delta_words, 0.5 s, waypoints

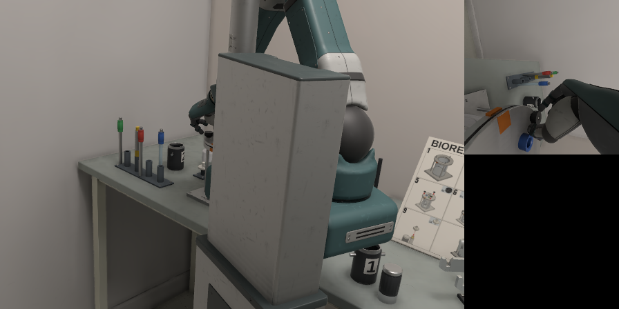R -43 393 1353, 24 82 52, -91 1 41, 17, tips 16 24 124, 15 70 125, 6 43 74. Base. Camera 596, 2 32 95, 100 -7 0

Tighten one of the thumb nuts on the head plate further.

R right 1 up 1 near 1 tipaway 0 close 17t500508501i500492500m500500500 B500500500
